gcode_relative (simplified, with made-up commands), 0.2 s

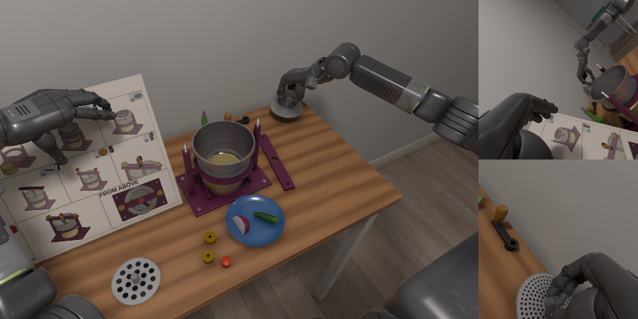R 675 -219 57, 8 3 -100, 93 35 9, 7, tips 16 35 124, 24 59 125, 7 55 125, -9 40 59, -21 39 54. L 563 333 259, 32 -39 -87, -18 87 -45, 96, tips 15 12 123, 21 -106 124, 4 -106 125, -13 -107 122, -28 -104 102. Base. Camera 73 301 666, 57 -34 -75, -48 -87 2

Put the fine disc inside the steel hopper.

T1 G91 G1 X-5.1 Y10.2 Z20.9 A0.0 B0.0 C0.0 S0.0
T1 M100 (thumb) 0.0 2.2 0.0
T1 M100 (index) -1.0 -1.0 0.0
T1 M100 (middle) -0.2 -1.0 0.0
T1 M100 (ring) 0.1 0.9 -1.6
T1 M100 (little) -0.1 0.5 -1.3
T2 G91 G1 X-0.1 Y-0.3 Z0.2
